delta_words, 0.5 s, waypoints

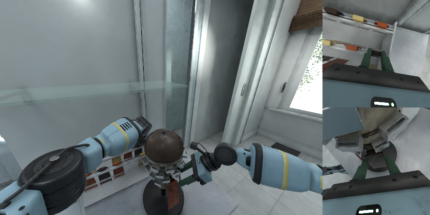R 90 440 337, -70 70 11, 15 0 99, 51. L -138 434 535, -24 87 44, 88 0 48, 27. Base. Camera 596, 0 34 94, 100 0 0

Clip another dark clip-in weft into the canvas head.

R right 1 tipaway 0 L left 5 up 37 near 1 tipaway 2 cw 2 tipleft 1 close 13 B500500500
